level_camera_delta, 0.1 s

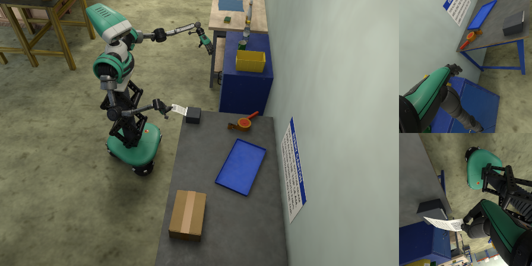R -163 1452 1477, 65 33 69, -52 85 9, 0, tips 14 43 123, 17 51 125, 6 45 63, -10 43 56, -22 42 51. L 88 1384 2125, 6 100 2, -62 2 78, 96, tips 15 27 114, 21 -121 114, 4 -121 116, -13 -122 112, -28 -117 92. Base. Camera 2457, 2 76 65, 100 -3 0

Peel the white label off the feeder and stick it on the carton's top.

R496496494501500504500t509537477i509462473m500500500r500500500l501500500 L500500500t500500499i500500500m500500501r500500500l500499499 B500500500
